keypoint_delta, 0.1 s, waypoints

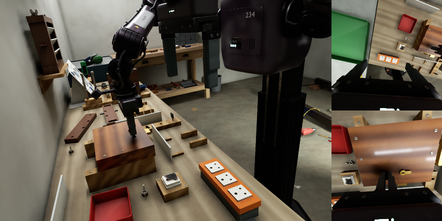R -145 319 653, 0 100 0, -34 0 94, 7. L 33 91 391, 0 100 0, -49 0 87, 110. Base. Camera 445, -4 37 93, 99 11 0

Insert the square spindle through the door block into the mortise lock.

R500505500497501506502501494 L500500500500500500500500500 B499499500
